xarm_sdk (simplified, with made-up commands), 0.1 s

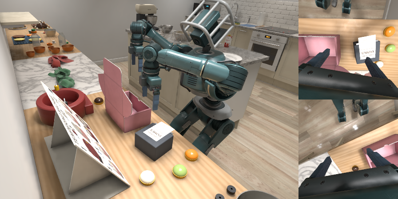R 401 -113 1081, 0 0 -100, 0 100 0, 110. L 457 235 1055, 0 0 -100, 0 100 0, 110. Base. Camera 745 916 1476, -34 -80 -49, -93 36 4
right.set_servo_cartesian([400.5, -113.4, 1080.5, 179.9, 0.0, 180.0])
right.set_gripper_position(850)
left.set_servo_cartesian([457.0, 235.5, 1055.4, -180.0, 0.0, -180.0])
left.set_gripper_position(850)
base.move(0.0, 0.0, 0.0)

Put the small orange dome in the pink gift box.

pass
